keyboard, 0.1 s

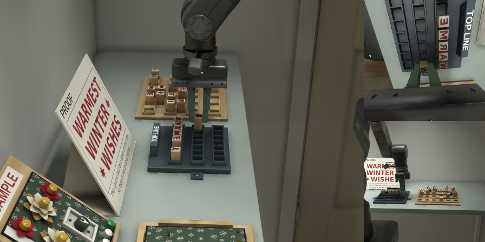R 40 547 1152, 0 100 0, -100 0 4, 17. Base. Camera 597, 0 44 90, 100 -1 0

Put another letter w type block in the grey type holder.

> f3 x7
